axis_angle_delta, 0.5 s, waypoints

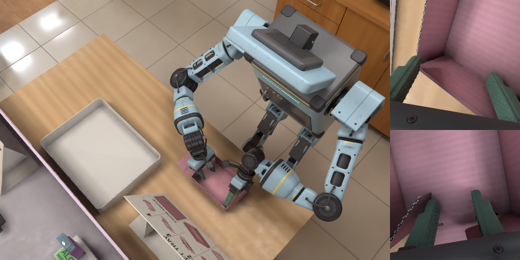R 464 -66 16, -1 35 -94, 100 2 0, 41. L 476 92 44, 55 7 -83, -82 -10 -56, 84. Base. Camera 916 400 1519, -32 -38 -87, -72 69 -3

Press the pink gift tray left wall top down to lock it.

right position: -0.1 0.0 -1.3; rotation: -0.89 0.42 -0.19 0.5; gripper: 4.2
left position: -0.1 0.4 -1.1; rotation: 0.04 1.00 0.08 7.5
base: 0.0 0.0 0.0
